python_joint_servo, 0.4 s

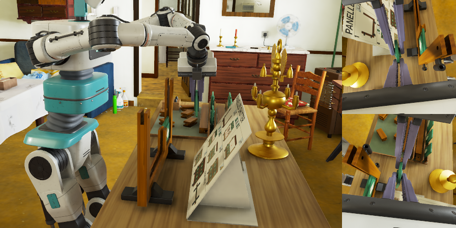R joints 106 27 -106 76 -49 67 -60, 533 -33 226, -5 51 -86, 99 17 4, 17. L joints 111 28 -110 89 -60 54 -28, 526 9 223, 12 -47 -87, -98 -17 -4, 7. Torso joints 386. Base. Camera 725 -1309 546, -21 93 -29, 97 23 3
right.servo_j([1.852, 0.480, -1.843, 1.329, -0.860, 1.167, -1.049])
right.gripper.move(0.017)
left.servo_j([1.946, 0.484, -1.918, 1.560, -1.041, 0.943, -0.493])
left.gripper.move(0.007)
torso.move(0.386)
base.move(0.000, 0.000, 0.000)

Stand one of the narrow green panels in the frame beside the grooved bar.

right.servo_j([1.852, 0.480, -1.843, 1.329, -0.861, 1.165, -1.048])
right.gripper.move(0.001)
left.servo_j([1.946, 0.485, -1.918, 1.564, -1.041, 0.942, -0.492])
left.gripper.move(0.036)
